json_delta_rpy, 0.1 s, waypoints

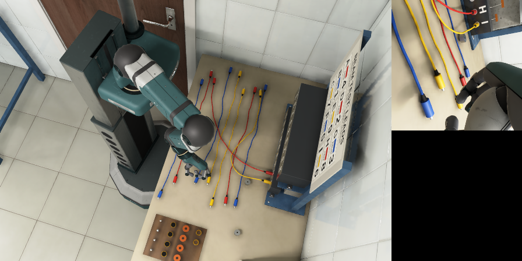R 375 -138 870, 13 -52 -85, 97 24 0, 13, tips 17 27 106, 18 66 107, 7 43 74. Base. Camera 575 -499 2420, -18 33 -93, 88 47 -1

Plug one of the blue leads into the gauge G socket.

{"arm": {"position": {"x": 1.5, "y": 1.4, "z": -6.1}, "rotation": {"roll": 0.1, "pitch": 0.0, "yaw": 0.3}, "grip": 0.14, "thumb": {"thumb_x": 0.4, "thumb_y": -0.5, "thumb_z": -0.1}, "index": {"index_x": -0.7, "index_y": 0.6, "index_z": 0.0}, "middle": {"middle_x": 0.0, "middle_y": 0.1, "middle_z": -0.3}}}
